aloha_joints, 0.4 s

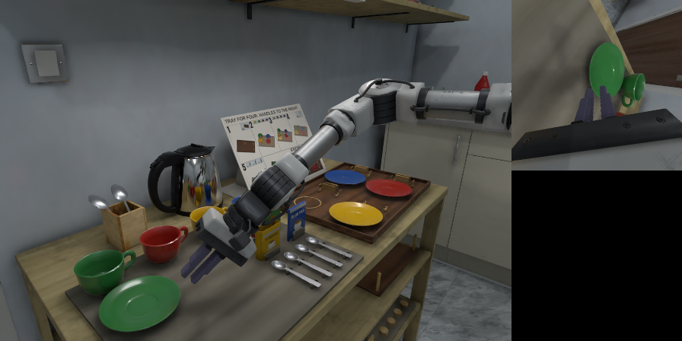R joints -16 91 -110 92 -130 36 -32, 550 615 68, 18 69 -70, 18 68 71, 13. Torso joints 677. Base. Camera 30 752 461, 83 -44 -34, -47 -88 -1
[-0.273, 1.586, -1.924, 1.608, -2.267, 0.635, -0.555, 0.12, 0.677, 0.000, 0.000, 0.000]

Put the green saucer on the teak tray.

[-0.293, 1.562, -1.933, 1.570, -2.278, 0.622, -0.560, 0.12, 0.677, 0.000, 0.000, 0.000]
